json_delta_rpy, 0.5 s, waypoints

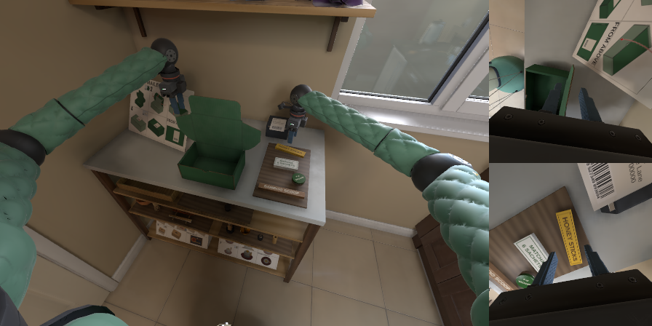R 926 -102 97, 0 0 -100, 94 -35 0, 52. L 839 391 258, 1 0 -100, 99 -13 1, 34. Base. Camera 148 15 669, 70 10 -70, 15 -99 0

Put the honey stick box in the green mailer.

{"right": {"position": {"x": 1.0, "y": -3.2, "z": -74.6}, "rotation": {"roll": -0.1, "pitch": 0.1, "yaw": -0.5}}, "left": {"position": {"x": 0.6, "y": 0.5, "z": 0.2}}, "base": {"forward": 0.0, "left": -0.2, "turn_left": 0.0}}
